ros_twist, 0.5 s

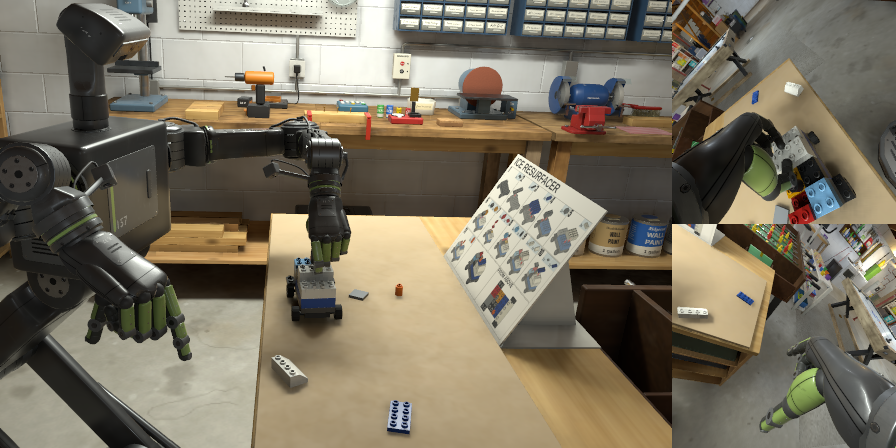R 356 -421 187, 0 0 -100, 100 0 0, 72, tips 15 -12 123, 15 105 124, 6 43 75, -10 40 67, -22 39 60. L 446 44 99, -1 2 -100, -36 93 3, 8, tips 18 -30 108, 18 -61 109, 7 -45 63, -10 -43 56, -22 -42 51. Base. Camera 710 -975 563, -21 92 -33, 97 24 5

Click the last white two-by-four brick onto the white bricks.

right_twist: {linear: {x: 0.000, y: 0.000, z: 0.000}, angular: {x: 0.00, y: 0.00, z: 0.00}}
right_gripper: {position: 0.072}
right_thumb: {thumb_x: 0.000, thumb_y: 0.000, thumb_z: 0.000}
right_index: {index_x: 0.000, index_y: 0.000, index_z: 0.000}
right_middle: {middle_x: 0.000, middle_y: 0.000, middle_z: 0.000}
right_ring: {ring_x: 0.000, ring_y: 0.000, ring_z: 0.000}
right_little: {little_x: 0.000, little_y: 0.000, little_z: 0.000}
left_twist: {linear: {x: 0.000, y: 0.000, z: 0.000}, angular: {x: 0.00, y: 0.00, z: 0.00}}
left_gripper: {position: 0.014}
left_thumb: {thumb_x: 0.000, thumb_y: 0.005, thumb_z: 0.000}
left_index: {index_x: 0.000, index_y: -0.008, index_z: 0.000}
left_middle: {middle_x: 0.000, middle_y: 0.000, middle_z: 0.000}
left_ring: {ring_x: 0.000, ring_y: 0.000, ring_z: 0.000}
left_little: {little_x: 0.000, little_y: 0.000, little_z: 0.000}
cmd_vel: {linear: {x: 0.000, y: 0.000}, angular: {z: 0.000}}
